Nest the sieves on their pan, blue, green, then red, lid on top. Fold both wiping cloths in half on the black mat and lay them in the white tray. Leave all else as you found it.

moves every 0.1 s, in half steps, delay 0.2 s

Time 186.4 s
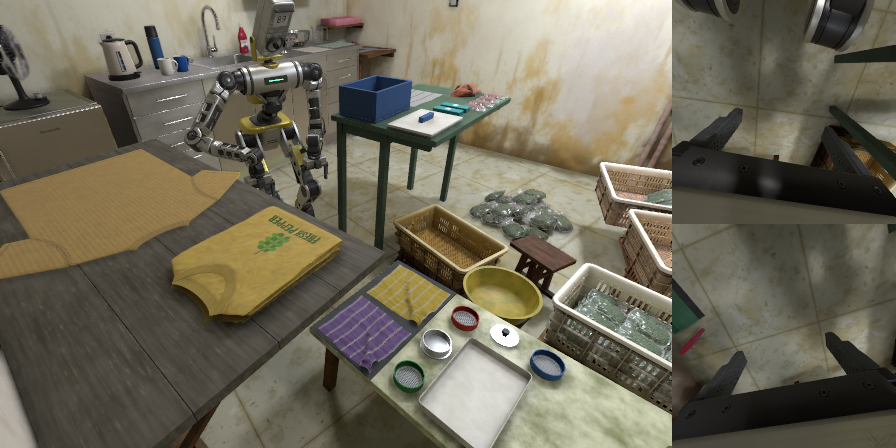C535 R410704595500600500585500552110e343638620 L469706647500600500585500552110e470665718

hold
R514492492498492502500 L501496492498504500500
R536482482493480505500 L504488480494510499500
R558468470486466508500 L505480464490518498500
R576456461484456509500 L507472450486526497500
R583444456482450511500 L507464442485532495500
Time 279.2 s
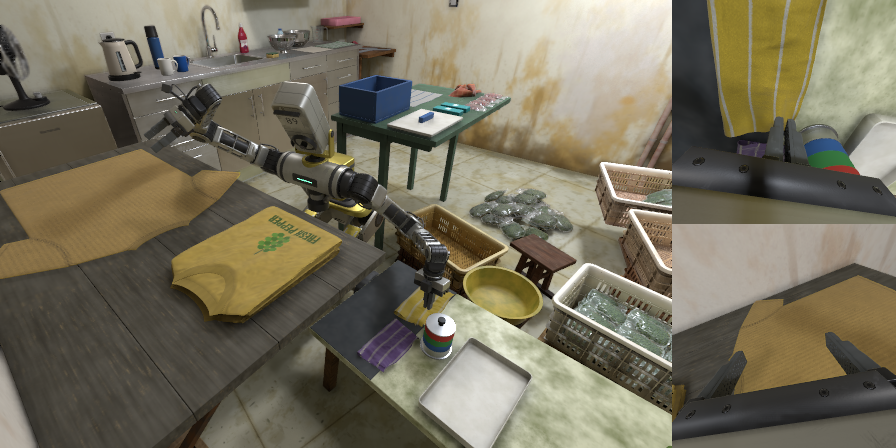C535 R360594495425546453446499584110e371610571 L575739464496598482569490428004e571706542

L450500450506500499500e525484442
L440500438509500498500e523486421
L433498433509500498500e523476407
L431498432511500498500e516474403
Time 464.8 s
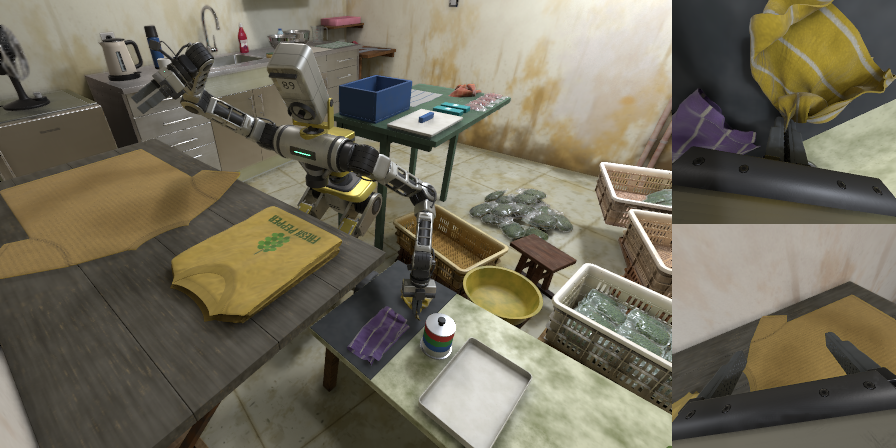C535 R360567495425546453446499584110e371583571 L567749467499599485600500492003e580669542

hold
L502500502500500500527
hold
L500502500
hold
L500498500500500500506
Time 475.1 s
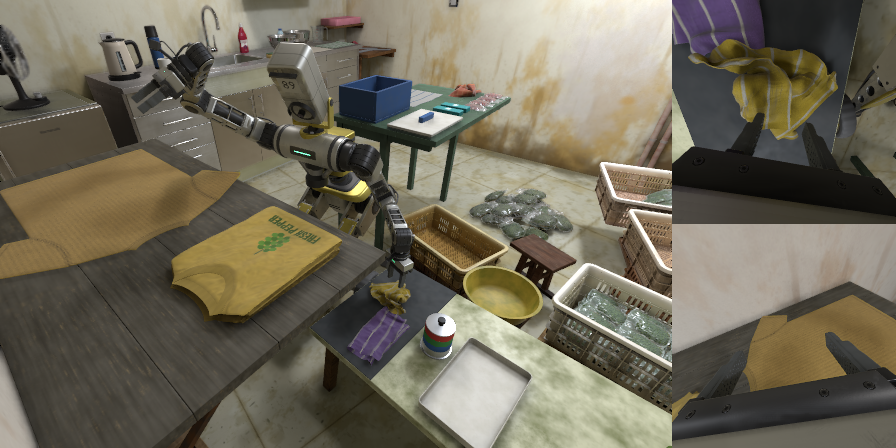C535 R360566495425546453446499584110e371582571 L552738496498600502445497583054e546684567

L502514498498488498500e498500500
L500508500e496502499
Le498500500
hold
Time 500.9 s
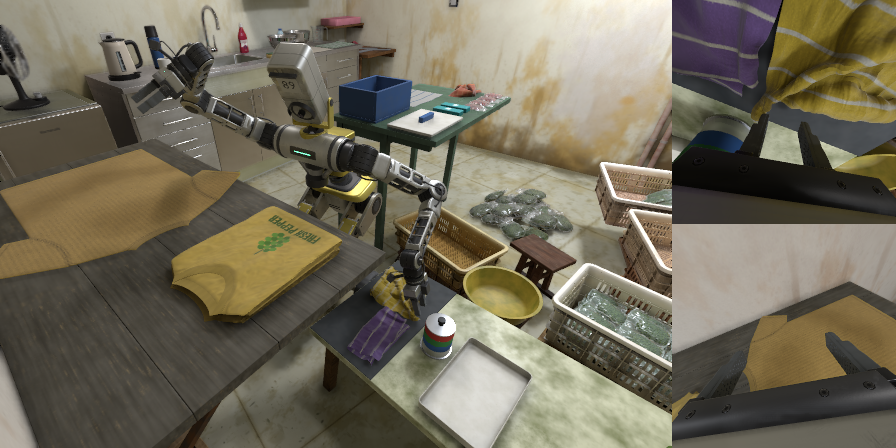C535 R360567494425546453446499584110e371582571 L571742467522596486554500584041e586661535

L547496596517522519500e469492592
L544502592515522519500e466496575
L534512571512518514500e469508549
L522522547508512510500e475518526
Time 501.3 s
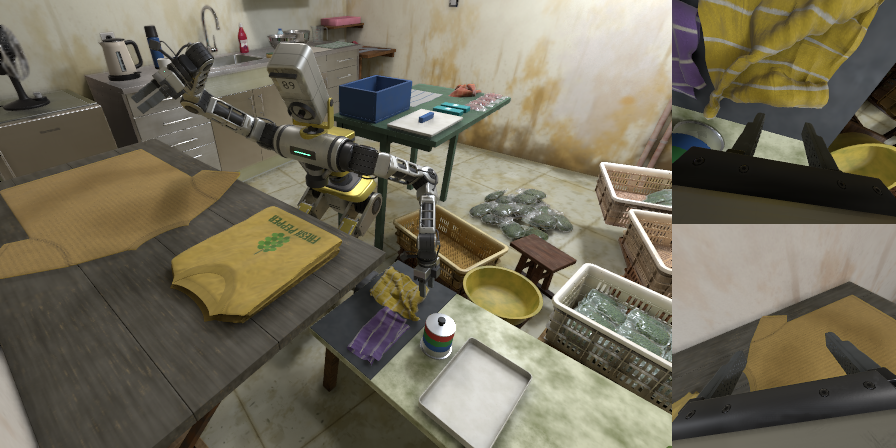C535 R360566495425546453446499584110e371582571 L580739486509599494565499576052e581658557

L510520522505506505500e480522509
L502514509502502500503e486520501
Le492512499
L498502500500500500500
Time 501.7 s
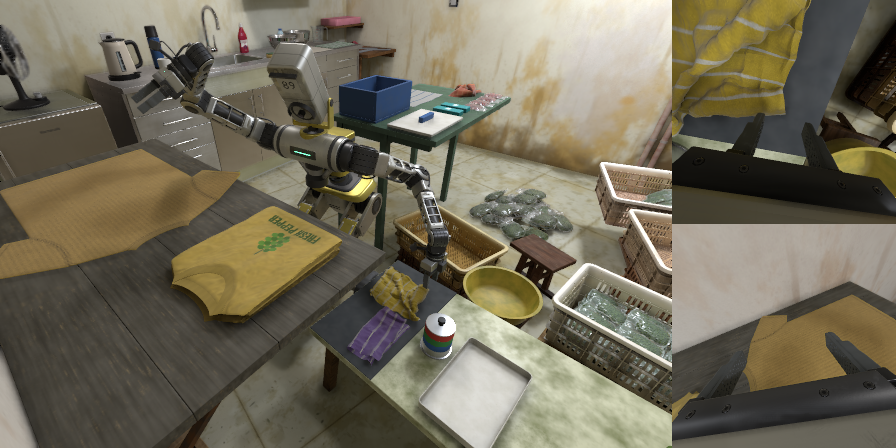C535 R360567495425546453446499584110e371582571 L586742497500600499572500569052e575661564

L500500498
hold
hold
hold
L494514497500500500483e486520497
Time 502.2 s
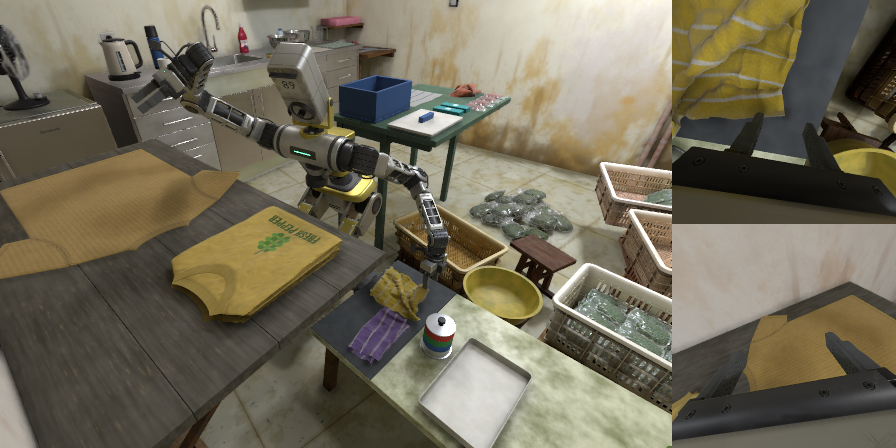C535 R360566495425546453446499584110e371582571 L586743498500600500572500569055e574662564

L489528496500500500475e474540495
L489532496e472540495
L492528497e477530494
L496524499e481524494
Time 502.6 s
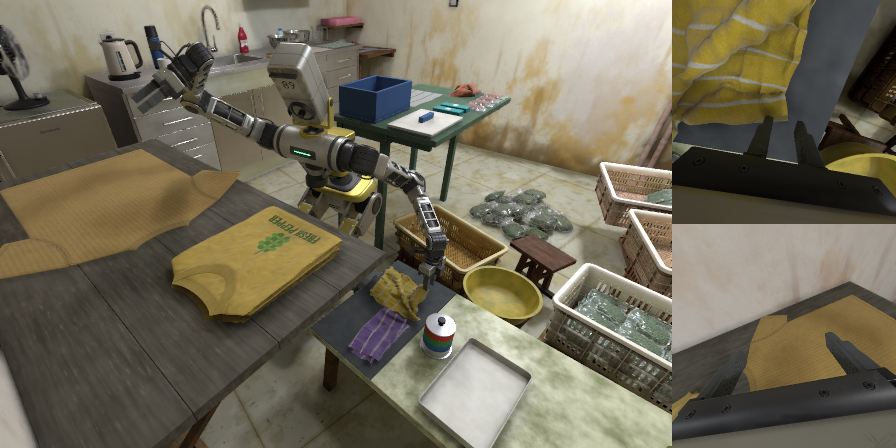C535 R360567495425546453446499584110e371582571 L584747497500600500572500569030e572666564

L498520502e484520497
L500510500e490512498
L500504500500500500494e496504497
L498504498e499504496
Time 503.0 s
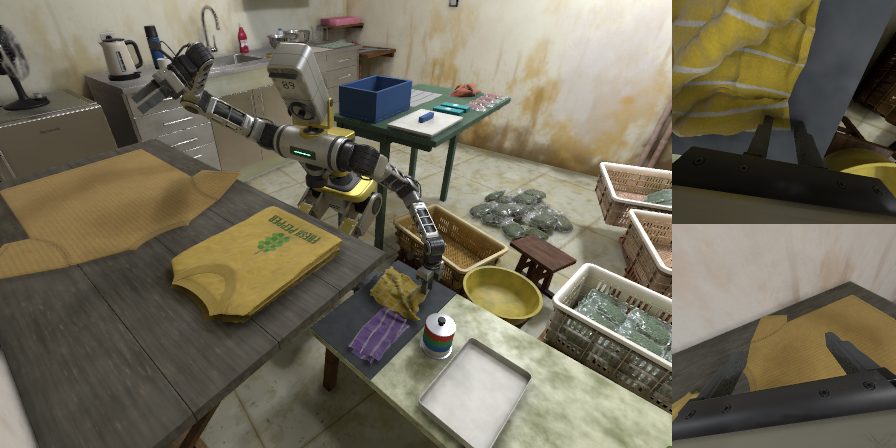C535 R360567495425546453446499584110e371582571 L583751497500600500573500569030e567672563

L498504498502500500494
L495504495
L495504495500500500494
L493504495
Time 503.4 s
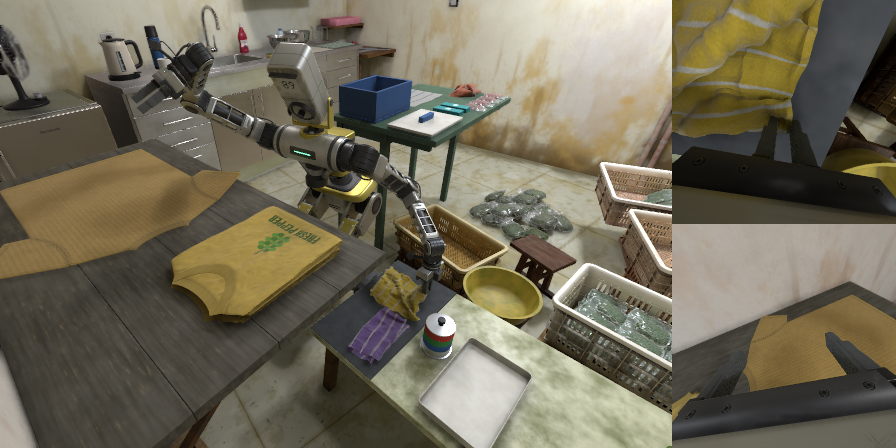C535 R360567495425546453446499584110e371582571 L583751496499600500573500569018e567673563

L495504495500500500494
L491504492500500500494
L493504493500500500495
hold
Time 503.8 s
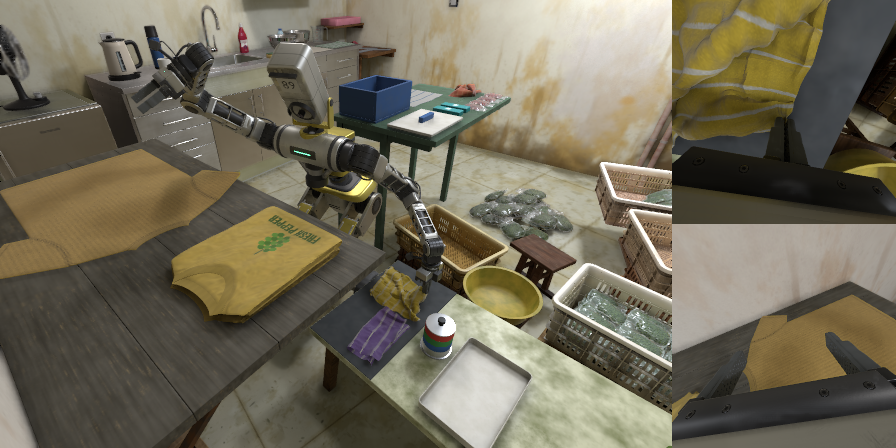C535 R360567495425546453446499584110e371582571 L582751495500600500573500569003e567673562

hold
hold
L509486496500502500500
L526472493500504500500
L552470493500508500500e520484491
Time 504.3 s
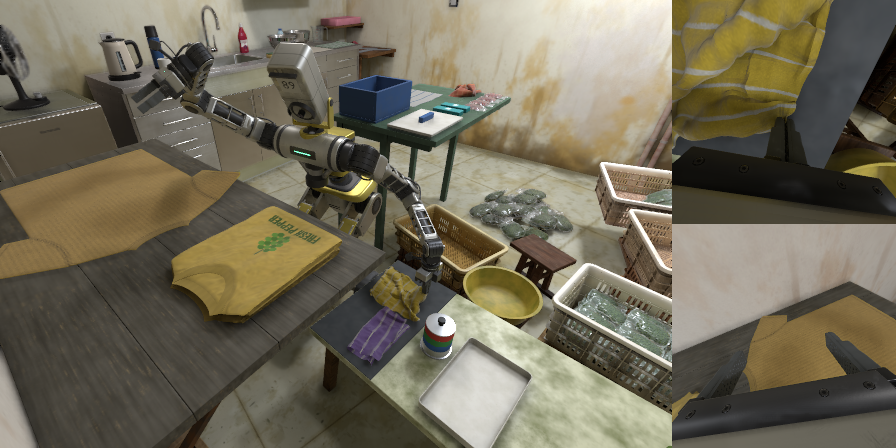C535 R360566495425546453446499584110e371582571 L582751495500600500573500569002e567673562

L571478493500512500500e513496484
L574494493500512500500e515502476
L568512494500508500500
L554522496500506500500
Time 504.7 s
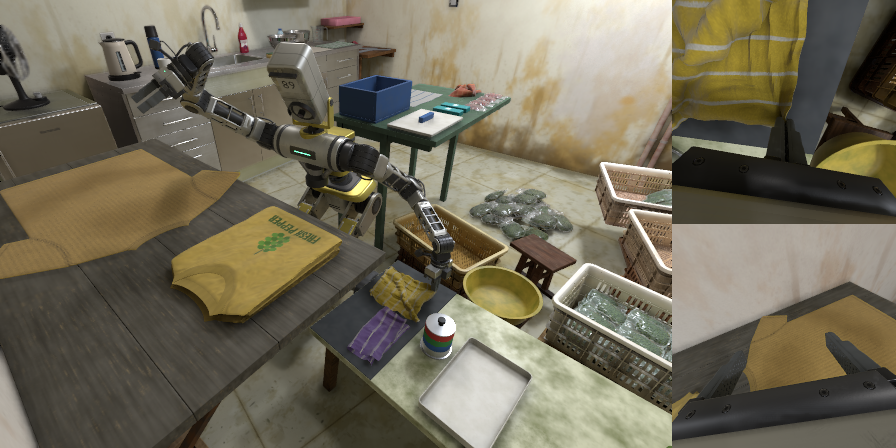C535 R360566495425546453446499584110e371582571 L592746493500600500576500565002e570671559

L535524496
L516516499
hold
hold
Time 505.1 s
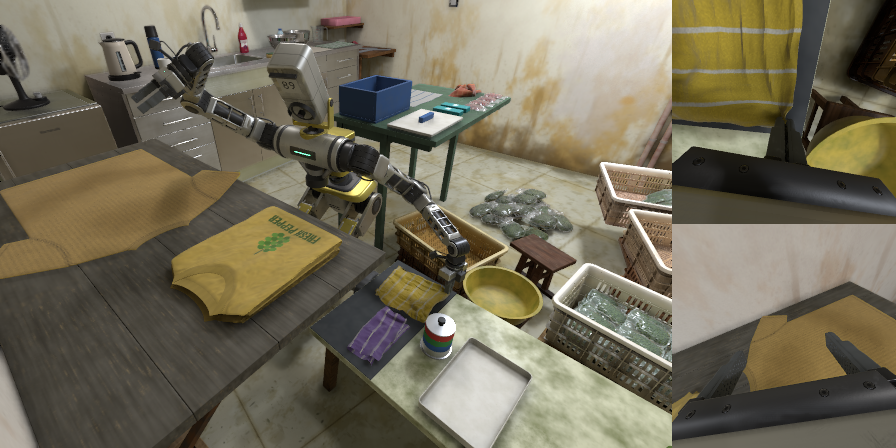C535 R360566495425546453446499584110e371582571 L603750492499600500579500561002e573672553

L500500500
L500500500500500500512
L502500500
L506500503500500500512
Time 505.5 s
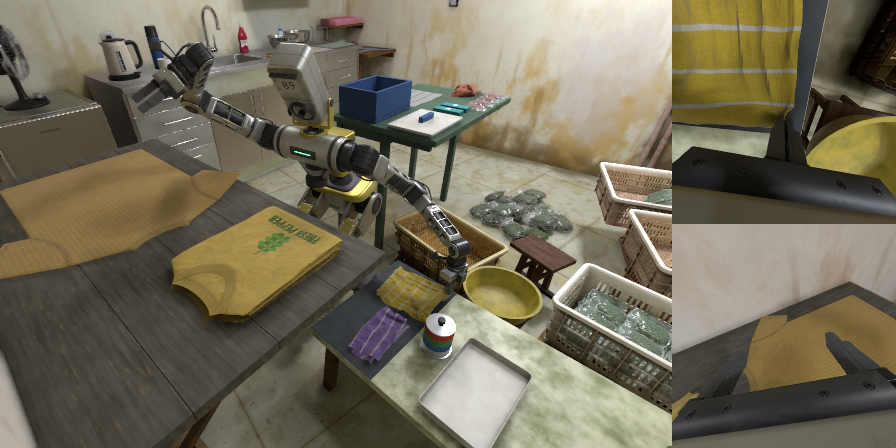C535 R360566495425546453446499584110e371582571 L604751492500600500579500561005e573672553

L509500506
L511500508500500500512
L510500510
L510498510
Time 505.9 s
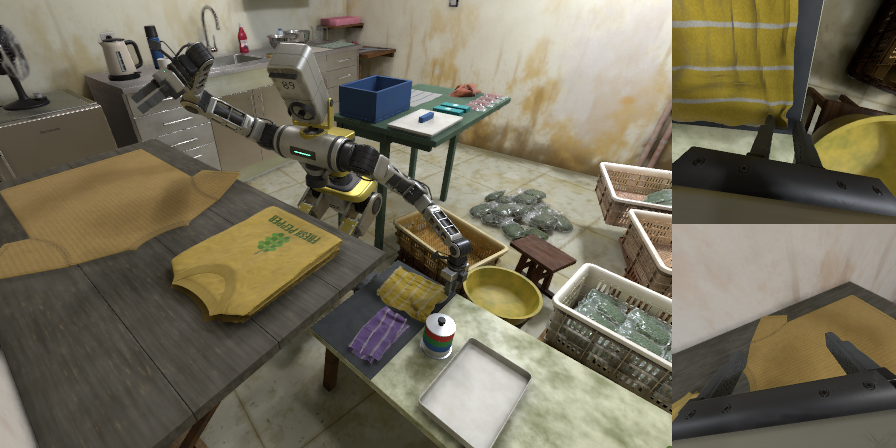C535 R360566495425546453446499584110e371582571 L605751493500600500579500561038e574672553

L510480512
L510458512498504500503e498488520
L505452507494524501500e485500524
L500460502490548500503e482506523
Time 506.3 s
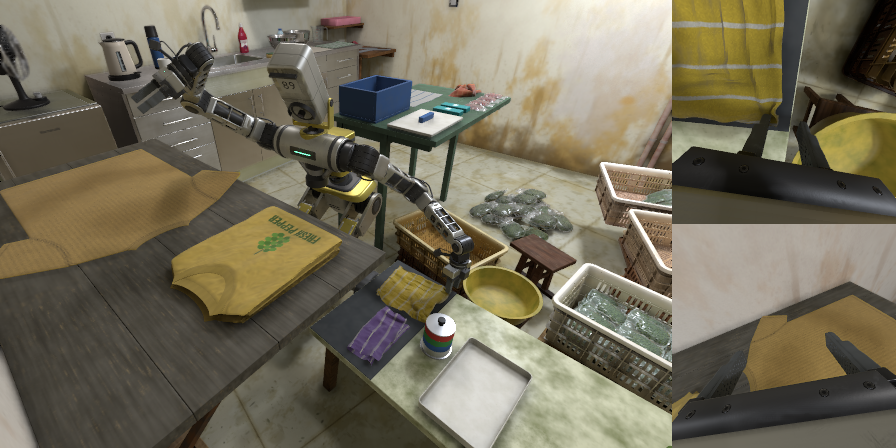C535 R360566495425546453446499584110e371582571 L608747496500600500580500561041e574670555

L495474495486562499500e482508519
L493484493484566501503e485508514
L492492490484566501500e494500509
L492496490486566501503e499498506
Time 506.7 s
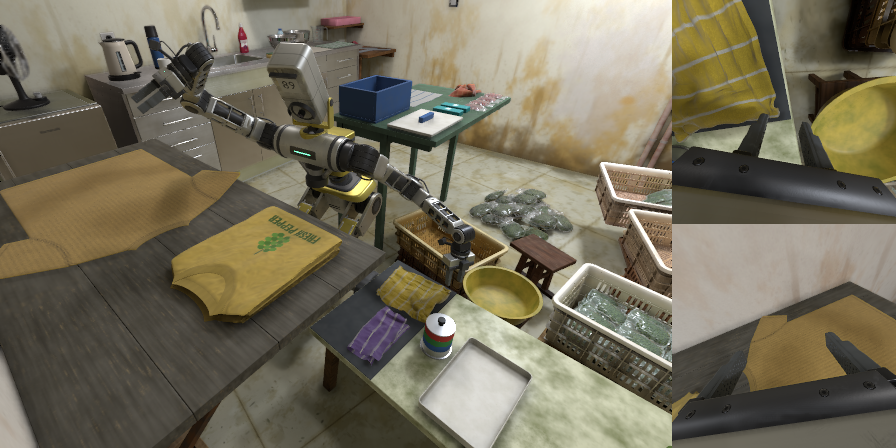C535 R360567495425546453446499584110e371582571 L608740496499600493594504534044e571671559

L490496490486566501500e502498502
L490496490484566501503e504496501
L491498492484566499500e497506495
L491502492486566499500e496510489
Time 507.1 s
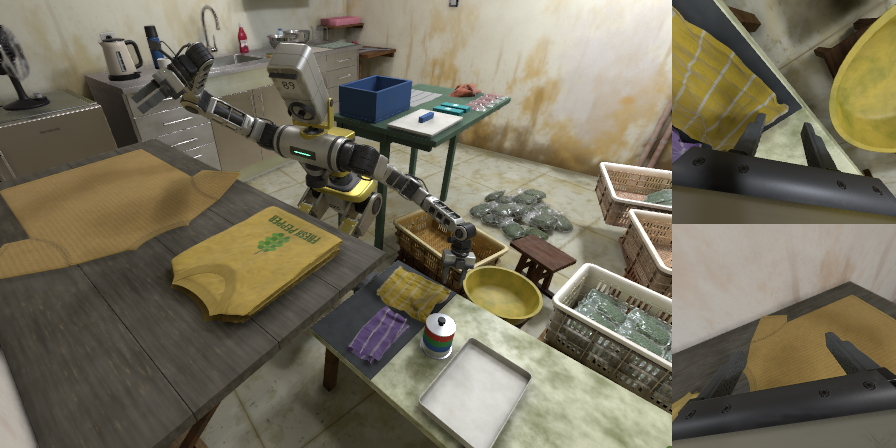C535 R360567495425546453446499584110e371583571 L605739493490598483597506478053e570671561

L489510492488556500500
L493518495490542500500
L496520497494524501500
L498516500496510499503
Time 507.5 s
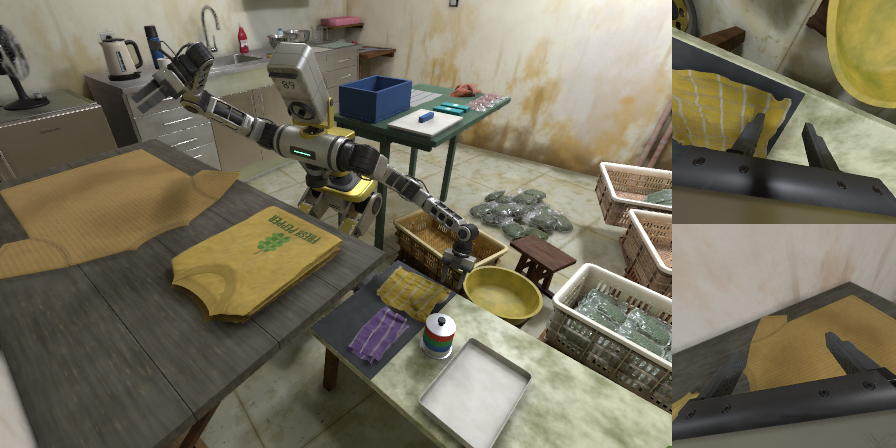C535 R360566495425546453446499584110e371582571 L604739492483596479581502441053e570672559

L500508500
hold
hold
hold
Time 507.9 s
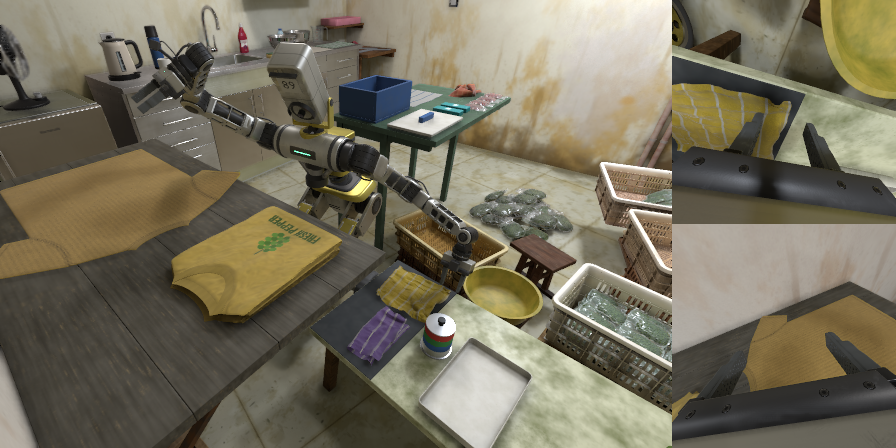C535 R360566495425546453446499584110e371582571 L603743492480596478574500432056e570672558

hold
L494516497500500500486
L491530492500500500479
L491532492
L493526495
L496522497
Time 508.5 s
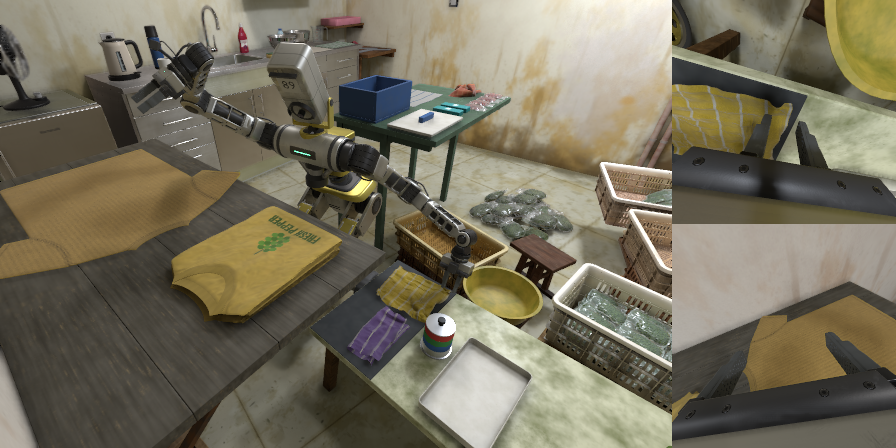C535 R360566495425546453446499584110e371582571 L602746491480596478574500432035e569674557

L498518500
L500512500
L500504502500500500492
L497504504
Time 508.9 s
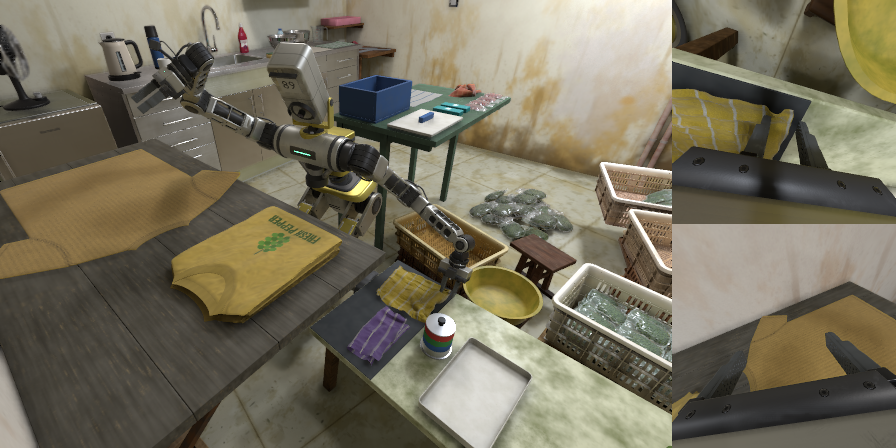C535 R360566495425546453446499584110e371582571 L601751490480596478574500432035e568676555

L495504505500500500487
L493504507
L493504507500500500492
L490504508
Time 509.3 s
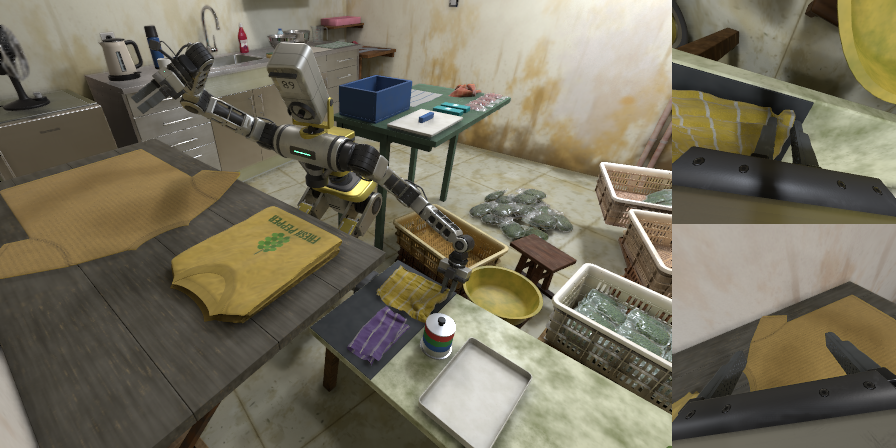C535 R360567495425546453446499584110e371582571 L601751491480596478574500432020e568676556

L493504507500500500494
L490504508502500500494
L493504507
L495504507
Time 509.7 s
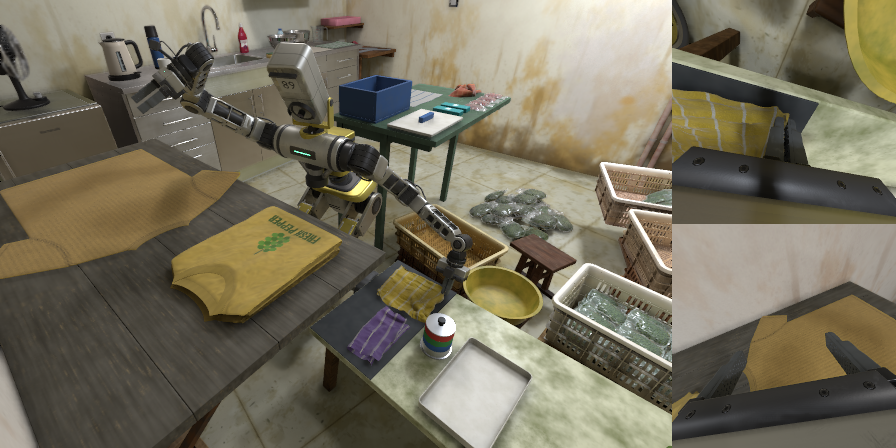C535 R360567495425546453446499584110e371582571 L599751492480595478574499432003e567676557

hold
hold
L492488509502500502500
L487470514
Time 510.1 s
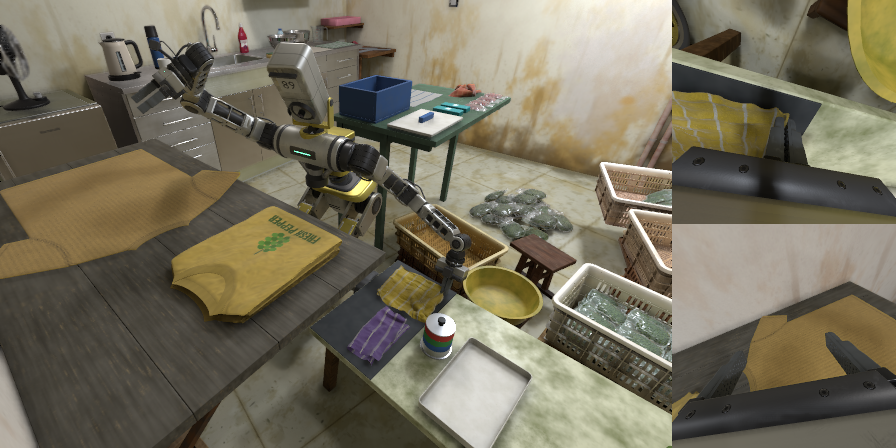C535 R360567495425546453446499584110e371582571 L599751492481596478574499432003e567676558

L480454519502500502500
L473448527503500505500
L463454538505498507500e468498541
L452462548505498507500e456506543
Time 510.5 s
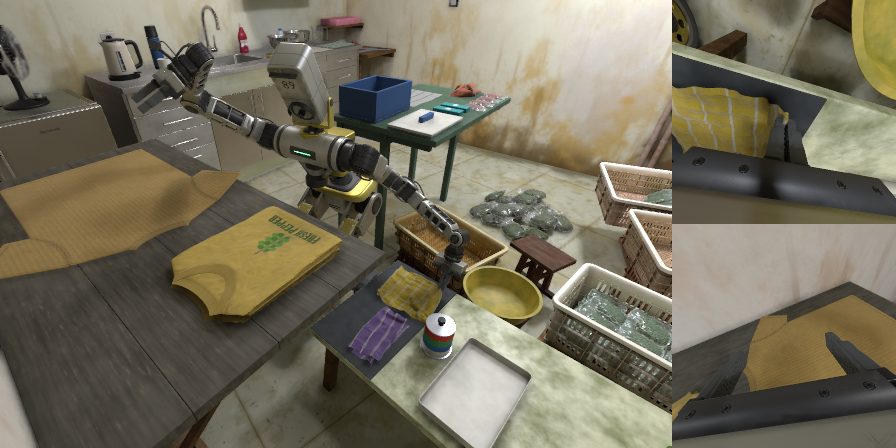C535 R360566495425546453446499584110e371582571 L596745495480596479574501432003e566673563

L445474553505498507500e451502544
L445486557507500507500e444506538
L443504557507500507500e443508534
L445516555507498507500e449500533
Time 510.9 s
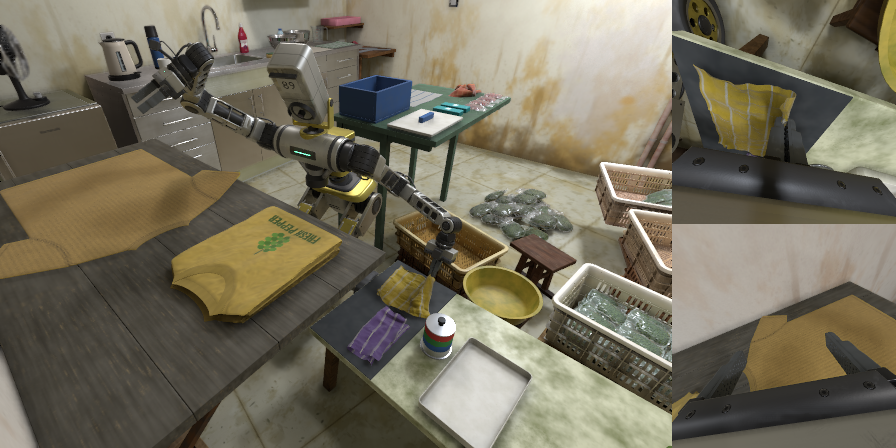C535 R360566495425546453446499584110e371582571 L586737505476595482574507433003e558672572

L452524548507498507500e464490530
L463530538e483482525
L470536529502500502500e488484520
L478536522e494488513
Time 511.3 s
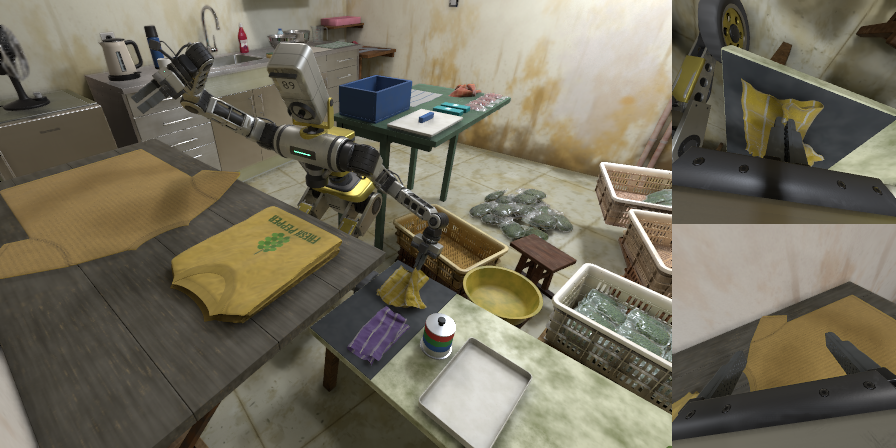C535 R360566495425546453446499584110e371582571 L575739516471595486575514435003e547672580

L482534519e498488510
L485530516e497494506
L492518509
hold
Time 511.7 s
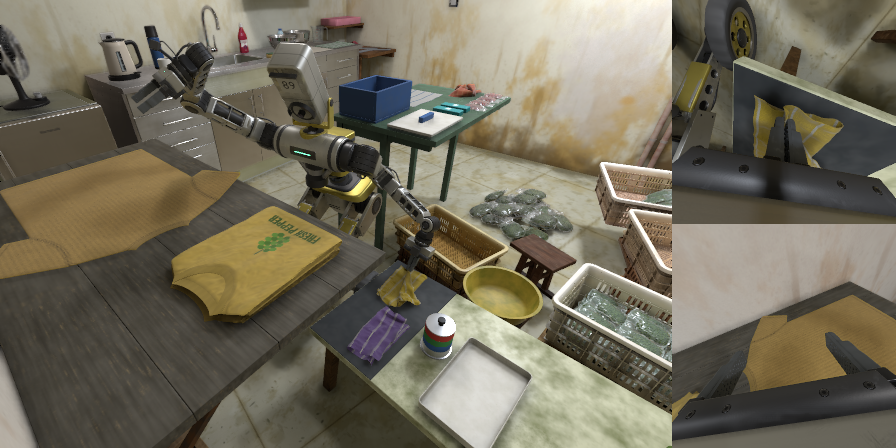C535 R360566495425546453446499584110e371582571 L569747522470594487574515435003e546669583

hold
L500500500
L500500500500500500513
hold
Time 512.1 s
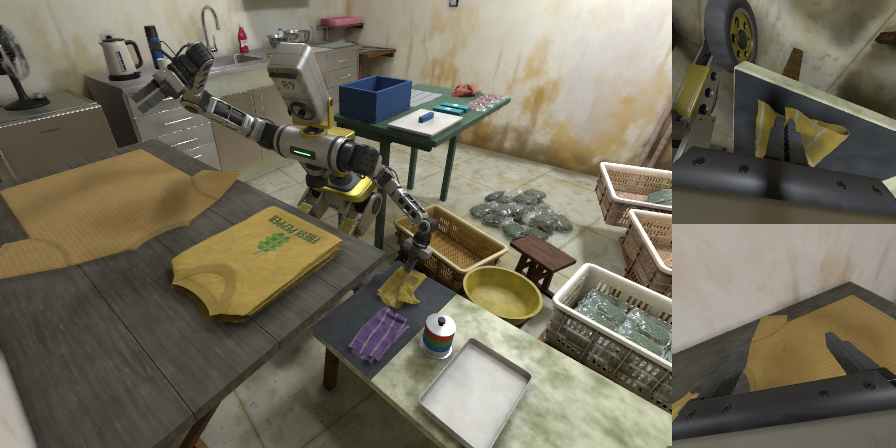C535 R360566495425546453446499584110e371582571 L568749523470594487574515435003e545669583

hold
hold
L498500502502500502515
L488498512510500512500
L476492522520500522506
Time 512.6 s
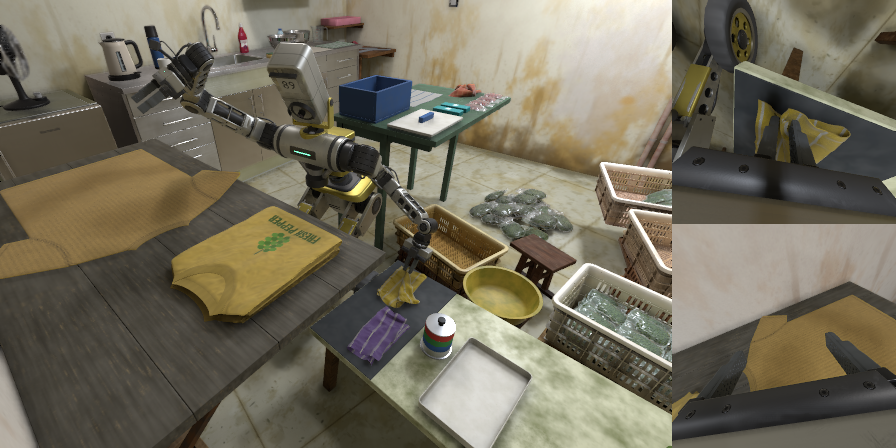C535 R360566495425546453446499584110e371582571 L568749523470594487574515435016e545669583

L469478527525500529500e525500488
L469464523525498529505e513510486
L484454489518488512500e502512488
L501454451512476490504e500512490
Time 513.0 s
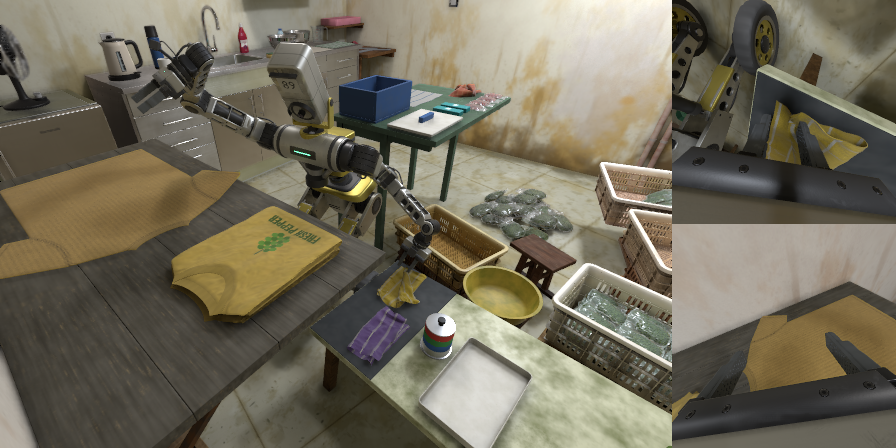C535 R360566495425546453446499584110e371582571 L564747527457590499571533438037e549669582

L511472421511462476500
L514492401510452469504
L518502391510448467500
L518502391510448465503
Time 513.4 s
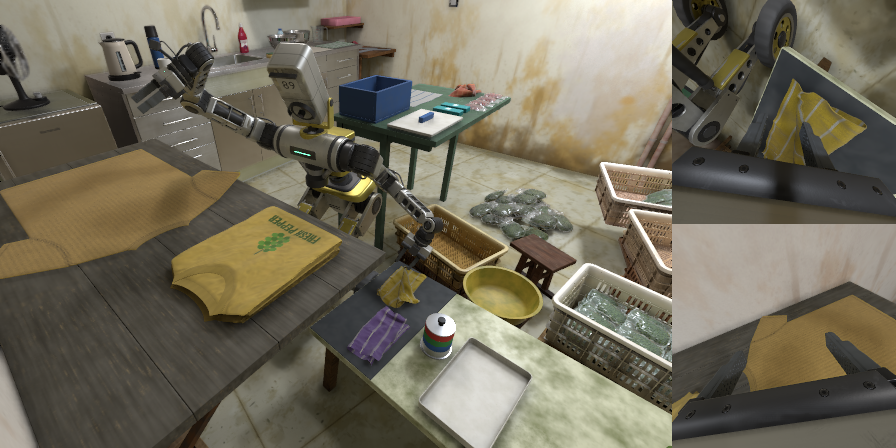C535 R360566495425546453446499584110e371582571 L563739521457590502578539451046e549673578

L518504393510448465500e502554421
L516506401510450467500
L514514425509460473500
L509522453506472481500
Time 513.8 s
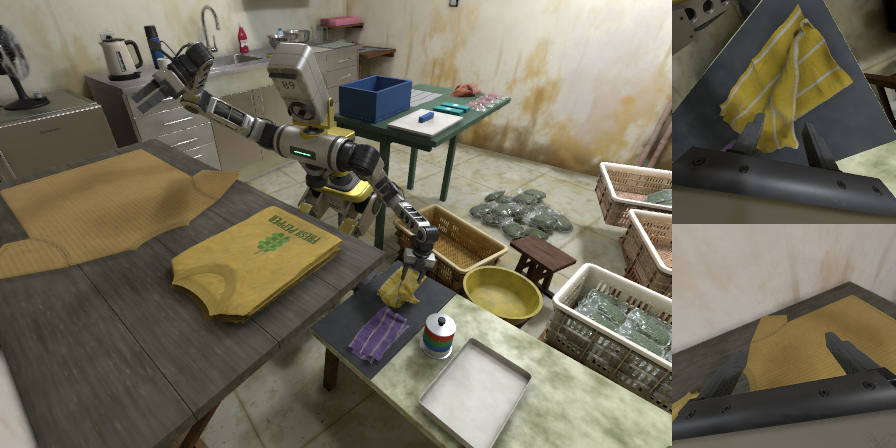C535 R360566495425546453446499584110e371582571 L566739498481598498598518488053e551683564

L504520478502486490500
L501514494499496496503
hold
L500502502500500500500
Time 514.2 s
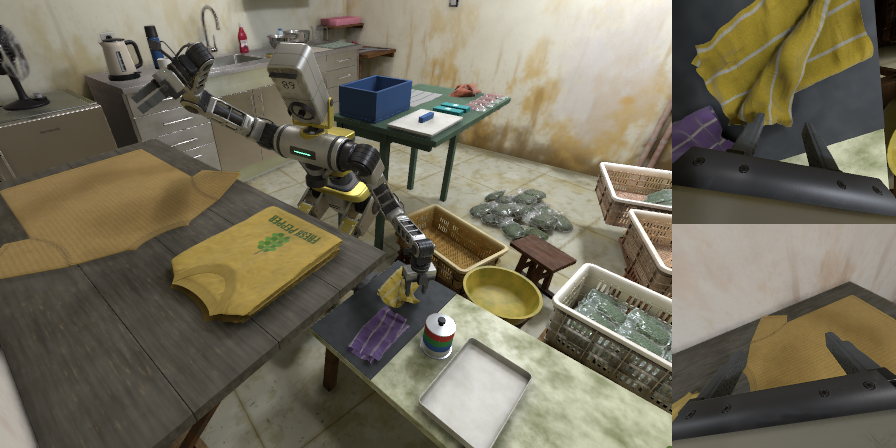C535 R360566494425546453446499584110e371582571 L569742483499600501599500515053e550689553

L500500500
hold
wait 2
L500506500500494500494
L498512500500486500484
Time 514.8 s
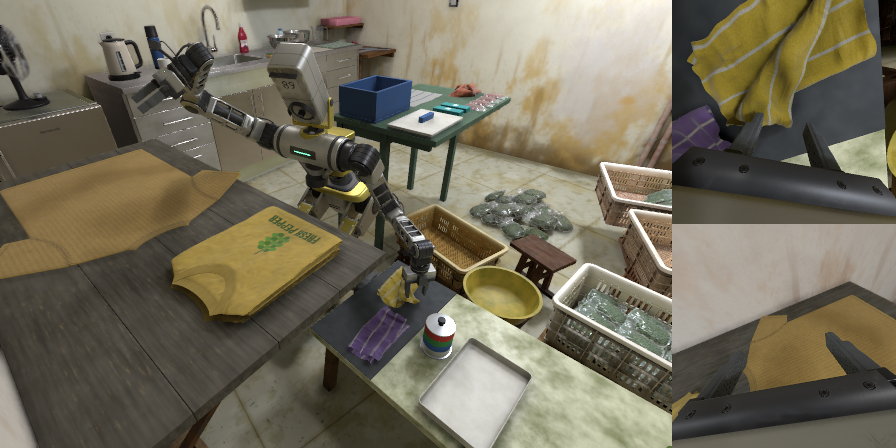C535 R360566495425546453446499584110e371582571 L569743483500600500599500516056e550689553

L498518498500480500500
L499522496500476500495
L498524498500478500500
L498522498500484500500
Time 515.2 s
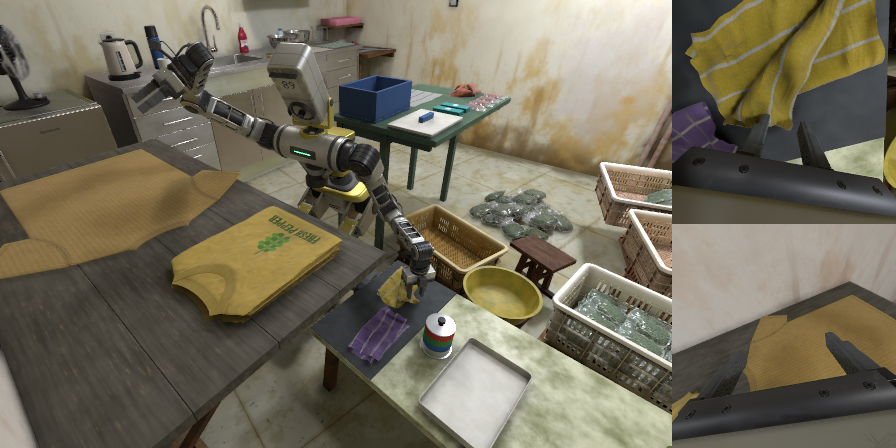C535 R360566495425546453446499584110e371582571 L569745483500600500598500522040e548691552

L500520498500492500500
L500518500500496500500
L500512500
L498504500500500500492
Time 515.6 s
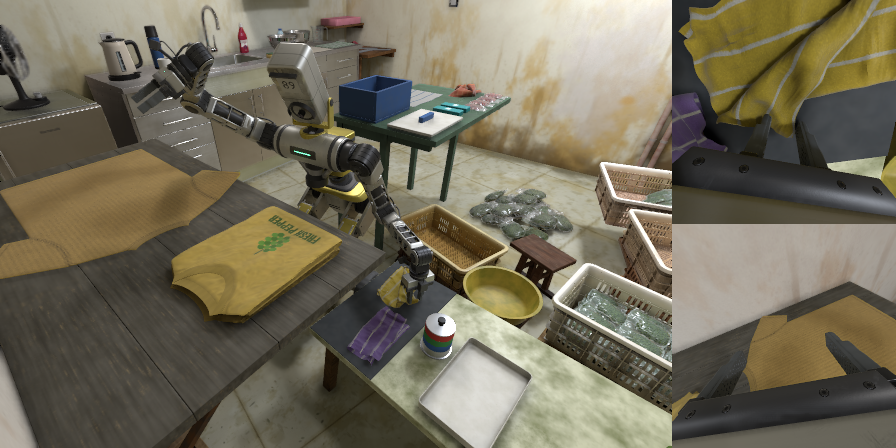C535 R360566495425546453446499584110e371582571 L568750483500600500593500536035e545692550

L496504499
L494504499500500500493
L491504496
L491504496500500500492
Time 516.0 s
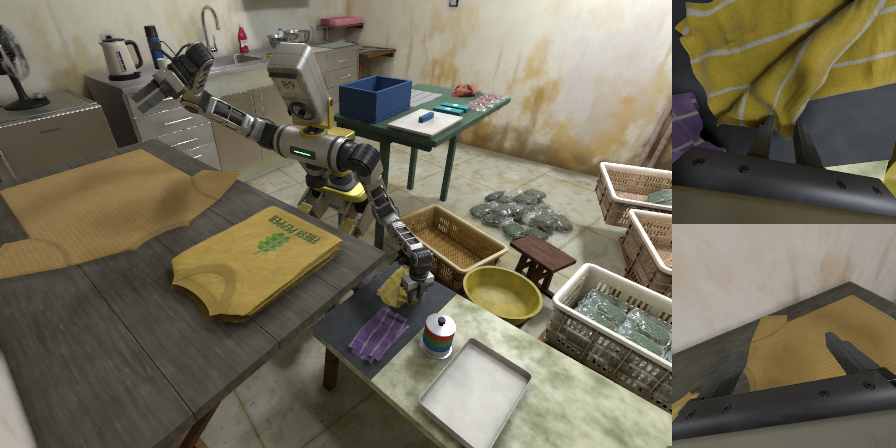C535 R360566495425546453446499584110e371582571 L568751483500600500593500537027e544692550

L489504496
L488504498500502500494
L487504495500502500494
L488504498e506498501
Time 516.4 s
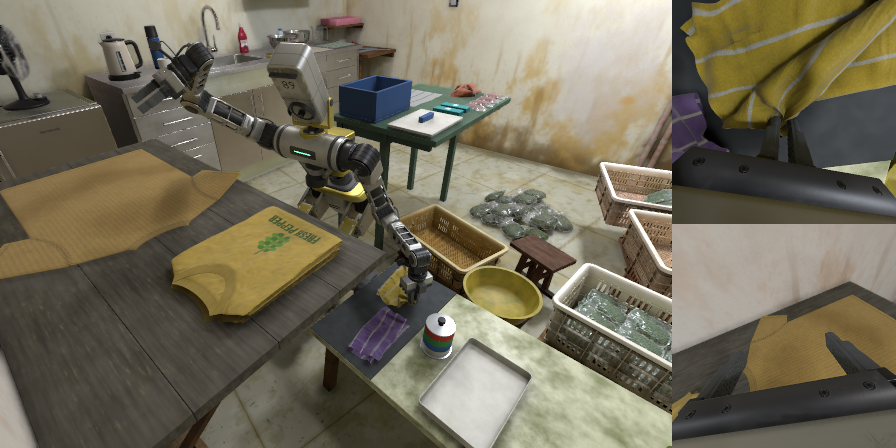C535 R360567495425546453446499584110e371582571 L567751482500600500593500537012e544693550

hold
hold
L491484502500506502500
L485466503500514502500
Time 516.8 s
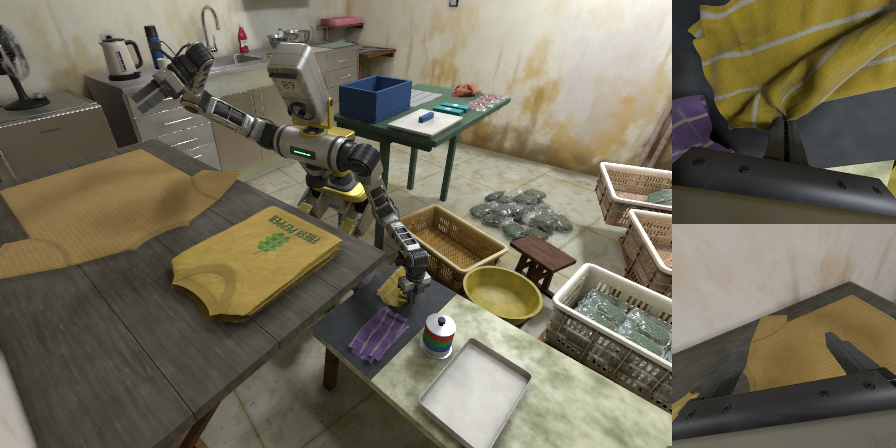C535 R360567495425546453446499584110e371582571 L565751481501600500593499537003e544693550

L481454505500524500500
L477454506502532500500
L475462505502536500500
L473472505500538500500
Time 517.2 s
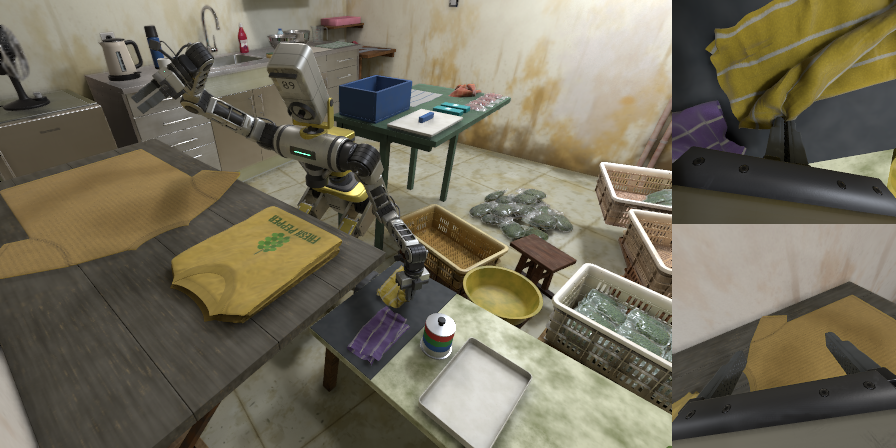C535 R360566495425546453446499584110e371582571 L562745482500600500596500527003e546691552

L472478507500538502500
L470484507500538502500
L470488507500538500500
L472492507500536500500
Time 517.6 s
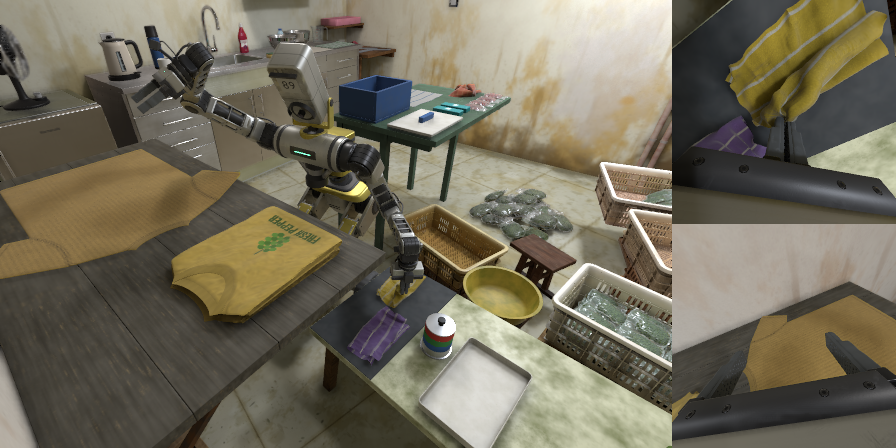C535 R360566495425546453446499584110e371582571 L557738483500600500600500500003e550689555

L472498507500536500500
L470502507500538500500
L472506507500538500500
L472510507500538502500
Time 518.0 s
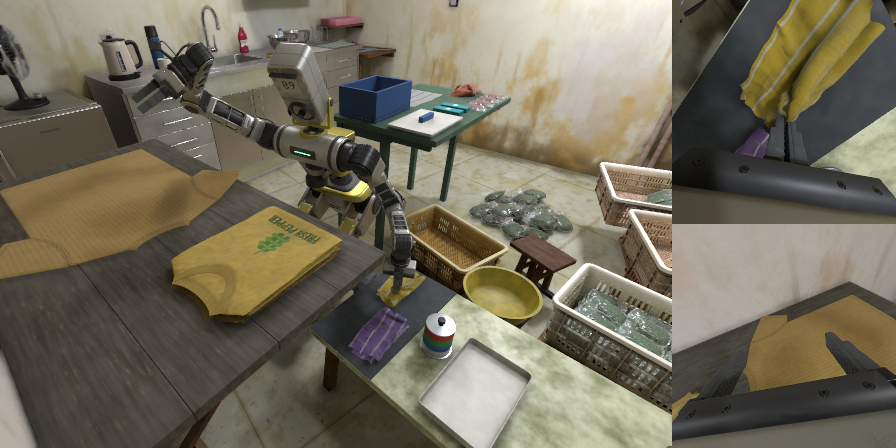C535 R360566495425546453446499584110e371582571 L550737485500600500596500472003e553686557

L470518509500536502500
L468524508500534500500
L470534507500526500500
L472540507500518500500
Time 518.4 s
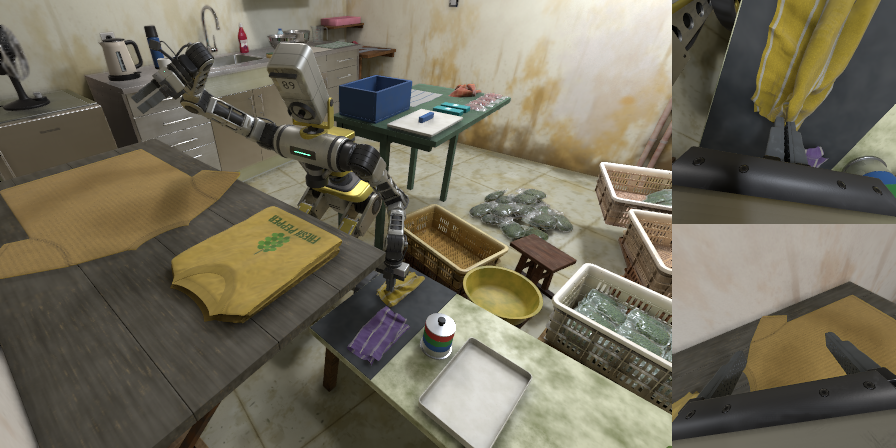C535 R360566495425546453446499584110e371582571 L544739487499600500584500446003e557684558

L477542506
L483538505
L491522502
L496508499
